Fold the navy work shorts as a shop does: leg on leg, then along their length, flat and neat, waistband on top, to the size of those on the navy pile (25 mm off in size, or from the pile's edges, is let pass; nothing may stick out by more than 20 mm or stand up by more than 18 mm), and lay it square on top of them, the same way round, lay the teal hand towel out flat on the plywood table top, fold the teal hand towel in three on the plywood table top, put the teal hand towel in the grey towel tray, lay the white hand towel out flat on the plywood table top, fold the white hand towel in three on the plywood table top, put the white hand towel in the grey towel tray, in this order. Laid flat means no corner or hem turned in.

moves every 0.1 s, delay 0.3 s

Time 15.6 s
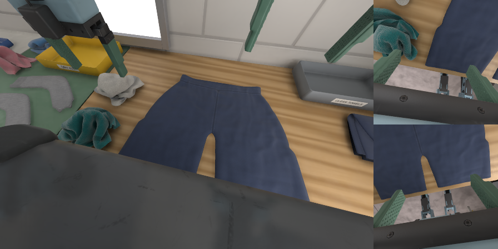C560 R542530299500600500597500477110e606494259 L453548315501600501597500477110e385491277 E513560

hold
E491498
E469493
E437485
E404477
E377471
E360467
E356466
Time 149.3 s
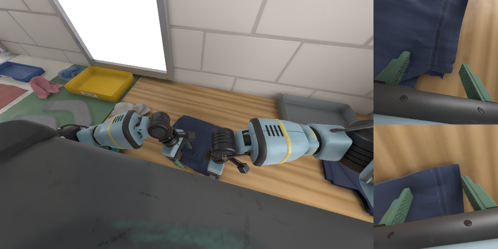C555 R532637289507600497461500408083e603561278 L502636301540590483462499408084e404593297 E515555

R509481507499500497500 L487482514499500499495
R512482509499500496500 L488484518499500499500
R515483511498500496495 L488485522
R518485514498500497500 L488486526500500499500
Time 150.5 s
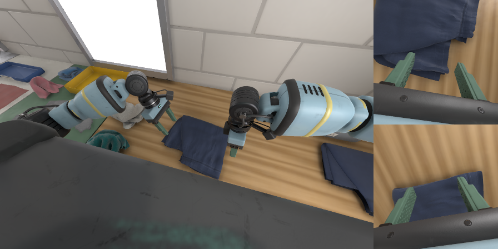C555 R551613303518598491461498408070e610545276 L485613329543588480461498408068e395578302 E515555

R520499515499500498500 L494500527
R511499508 L497500514
hold
hold
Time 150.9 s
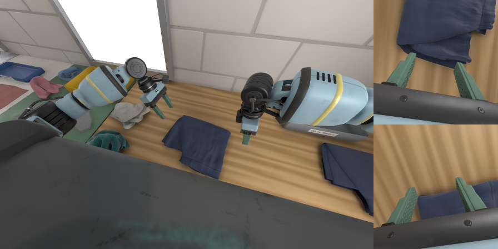C555 R564611314522597489461499408065e612542274 L481611346545587479461498408065e400576306 E515555

hold
hold
hold
R493502507499500500500 L504502504499500500500
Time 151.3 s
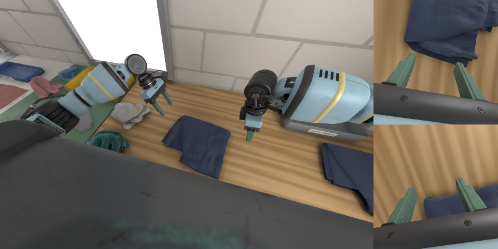C555 R567611316523597489461499408065e613542274 L480611350545587480461499408065e402575307 E515555

R486504514498500500500 L508504509498500499500
R480507520497500499500 L513508514496500499500
R477510523496500499500 L516511516496500500500
R477514523495500499500 L518513514496501500500
R480516521496501499500 L516515512496501499500
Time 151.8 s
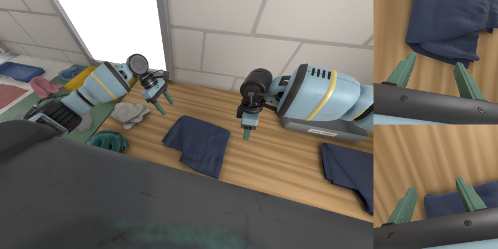C555 R564611319523596487461497408065e609543276 L482612352545586478461498408065e404576309 E515555

R483518518496501499500 L515516509496500499500
R485518516496500500500 L515517506496500499500
R487520513496500500500 L515519503496500500500
R490521511497500499500 L514521500497500500500
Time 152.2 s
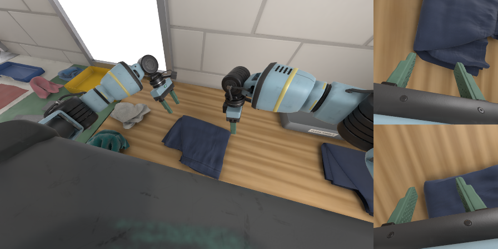C555 R555617328525595481460492409065e594548284 L488617357546584472460492409065e416577313 E515555

R493525508 L514524498498500500500
R495527507 L512526497
R498524505500500500500 L510522497
R499517503 L507516498
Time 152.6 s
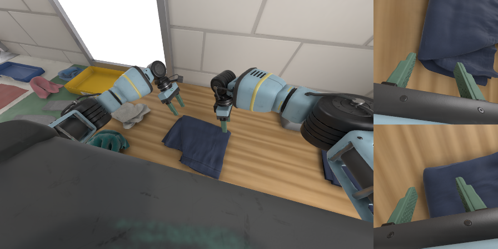C555 R549624334525593475460487409065e580554288 L494624359546582467460487409065e425579314 E515555

R499509501 L503509499
L501503499
hold
hold
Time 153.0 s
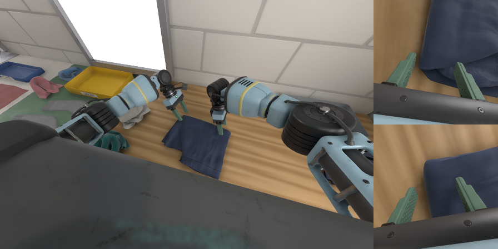C555 R548635336526593474460486410065e573560288 L499634358546582466460486410065e430582313 E515555

R501500500
R501501500 L501502500
R501503499 L502503499
R501504499 L502504498
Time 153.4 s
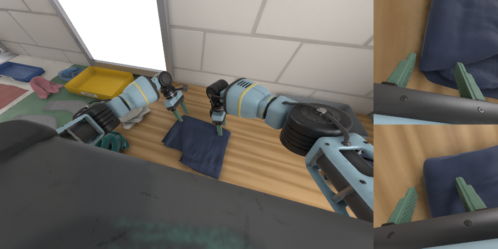C555 R547636336526593474460486410065e573560288 L499635358546582466460486410065e430583313 E515555

R501504499 L502503498
R501503499 L502503499
R501504499 L502503499
R501504499 L502504498
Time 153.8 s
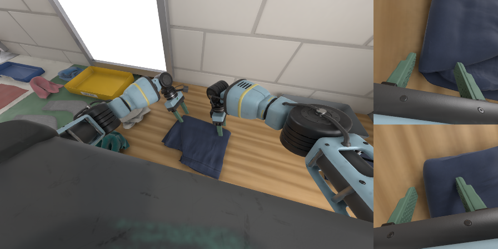C555 R548637336526593474460486410065e573561288 L500637357546582466460486410065e431583313 E515555

R501504499 L502504498
R501504499 L502503499
R501504499500500500493 L501503499500500500493
R501502498 L500502498
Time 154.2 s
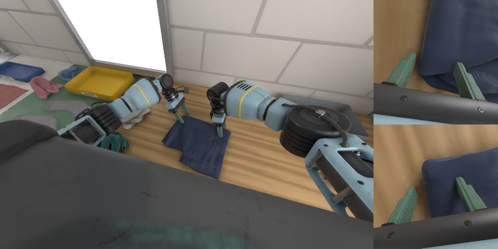C555 R548639335526593474460486410065e573562288 L501638357546582466460486410065e431584312 E515555

R500500497499500500488 L499501497499500500490
R499500497 L499501497
R498501497499500501494 L500502496499500500493
R499501497 L500503496
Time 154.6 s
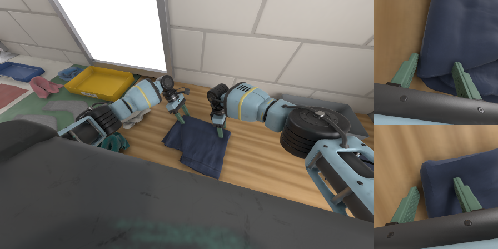C555 R549640335526593474460486410052e574563288 L501639356546582466460486410052e432585312 E515555

R499501497499500501493 L501503495499500501495
R499502496 L501503495
R499504496499500500494 L501503495499500500493
R500504496499500500500 L500504496499500500500
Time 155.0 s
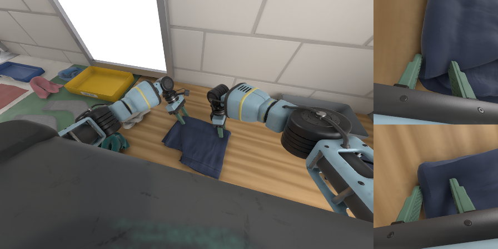C555 R548640333525593473460485410040e574563288 L501640354546582465460484410040e431585312 E515555

R499504496499500500494 L500504495499500501494
R499503496499500501500 L500505494
R499503496499500501493 L499504495499500501494
R499503496 L499504495498501501500
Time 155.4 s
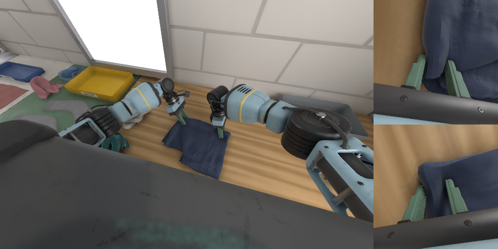C555 R548641332525593472460483410028e575563287 L502641353546581464460483410028e431586311 E515555

R498503496499500500493 L499504496498501501493
R499503496 L498504496
R499504496498500501491 L498505496499500501491
R498503495498500501491 L498505495499500501491
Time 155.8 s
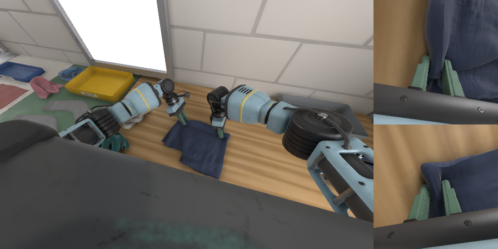C555 R547641331524593471460482410018e576564287 L501641351545581463460481410017e430587311 E515555

R499503496499500500495 L498505495499500501493
R499503497499500500495 L498504497499500501493
L498504498500500501493
L499505498
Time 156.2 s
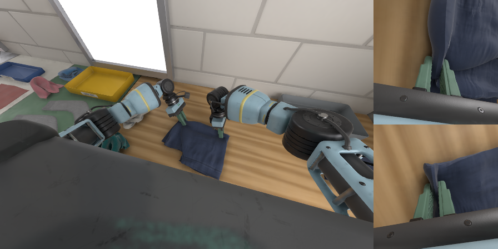C555 R546641330523592469460480410010e576564287 L501641350545581462460480411014e430587311 E515555

hold
hold
R500497497501500499500 L499498498501500500500
R499489496503500499500 L498491496503500499500
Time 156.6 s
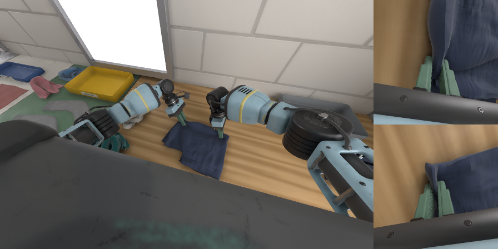C555 R546641329523592469460480411009e576564287 L501641349545581462460480411013e429587310 E515555

R499480495505500498500 L497481495505500498500
R498473495506500497500 L497474494506500497500
R498471494506500497500 L498471494506500496500
R498471494506500497500 L498471495506501496500
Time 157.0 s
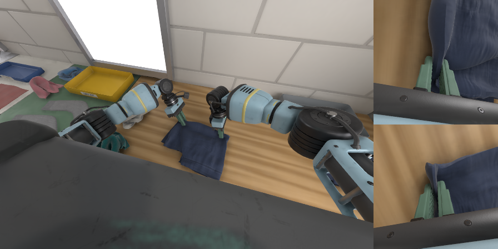C555 R546639328524593471460482410009e578562287 L500639348545581463460482410013e426587309 E515555

R498471495506501497500 L498471495506501497500
R498471495506501497500 L497471495506500497500
R498471494506500496500 L497471495506500496500
R498471495507500496500 L497471495506500496500
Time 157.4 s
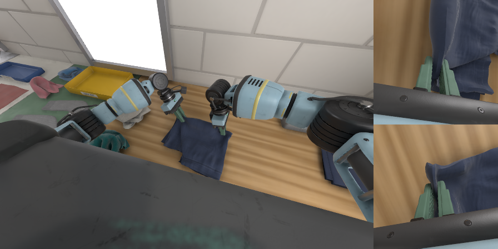C555 R545625326528594481460494409009e585554287 L499626346549582472459493409013e418586308 E515555

R498471495507500497500 L498471495507500497500
R498471495506500497500 L498471495506500497500
R498471495505500497500 L498472495505500497500
R498471494504500498500 L498472495504501497500
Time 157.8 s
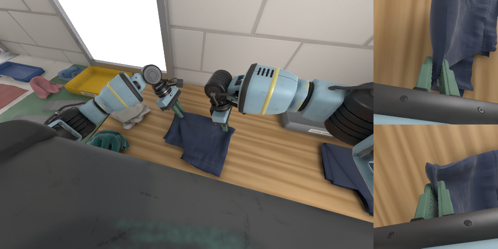C555 R544613324533594490459505409008e589546286 L498613344553582480459504409013e411583307 E515555

R497471494504500498500e500472498 L497471495503501498500e491488503
R498471494504500498500e499468497 L497471494503500498500
R497470494504500498500e498469496 L497470494503500498500
R497470495504500498500e496468495 L498471494503500498500
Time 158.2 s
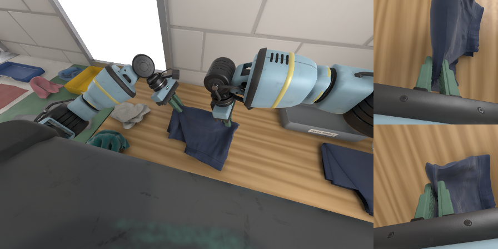C555 R543600321536593497459513410008e591538286 L497601342556581486459512410013e407580307 E515555

R497471495504500498500e496470494 L498471495502500499500
R498471494504500498500e497475494 L497471495502500498500
R498470494504500498500e497470491 L497469495503501498500
R498472494503501498500e495471491 L498472494503501498500
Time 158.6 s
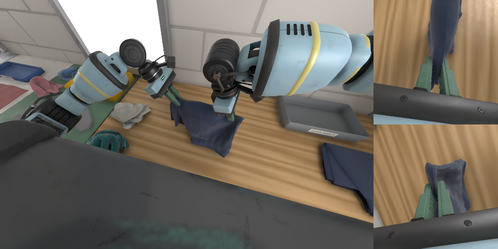C555 R542587319539592503460520411008e590524284 L496588339558581489460517410013e403575308 E515555

R497469495504500498500e496475492 L498469495503500498500
R498471495504500498500e497481492 L498472495502500498500e499492502
R499478496503500498500e497483492 L498479496502500499500e500492503
R499485497502500499500e497485493 L499486497502500499500e499493503
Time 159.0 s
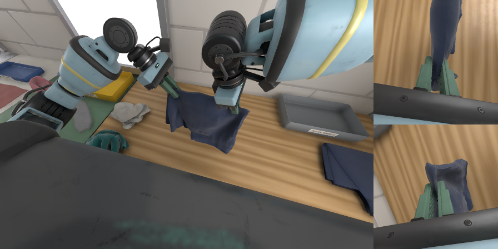C555 R541576316541591508460525412008e588511280 L495576337560579492460522411013e402570310 E515555

R499491499 L499491499
hold
R500500500
hold
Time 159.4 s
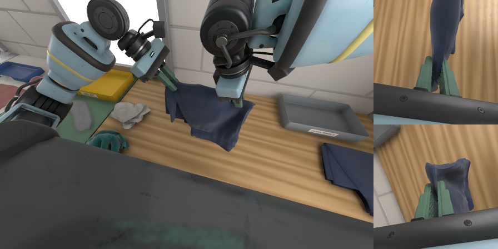C555 R541566315543590512461531413008e587504277 L494566335562578495461525412013e402566311 E515555

hold
hold
hold
hold
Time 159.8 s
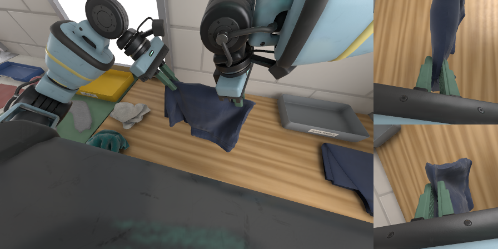C555 R541566315543590512461530413008e587503276 L494566335562578495461525412013e402566311 E515555

hold
hold
hold
hold
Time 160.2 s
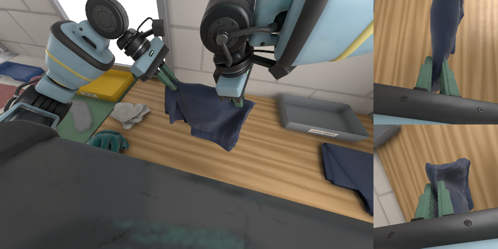C555 R541566315543590512461530413008e587503277 L494566335562578495461525412013e402566311 E515555

hold
hold
hold
hold
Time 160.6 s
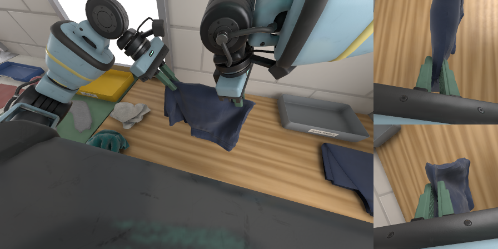C555 R541566315543590512461530413008e587503277 L494566335562578495461525412013e402566311 E515555

hold
hold
hold
hold
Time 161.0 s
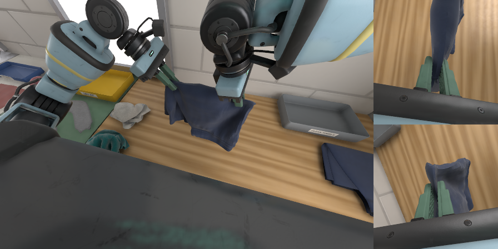C555 R541566315543590512461530413008e587503277 L494566335562578495461525412013e402566311 E515555

hold
hold
hold
hold
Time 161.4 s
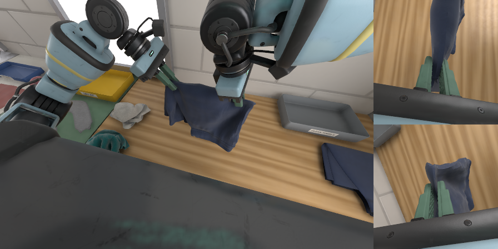C555 R541566315543590512461530413008e587503277 L494566335562578495461525412013e402566311 E515555

hold
hold
hold
hold
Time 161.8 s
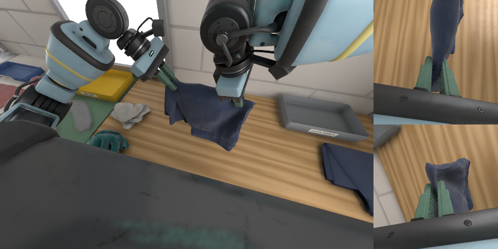C555 R541566315543590512461530413008e587503277 L494566335562578495461525412013e402566311 E515555

hold
hold
hold
hold
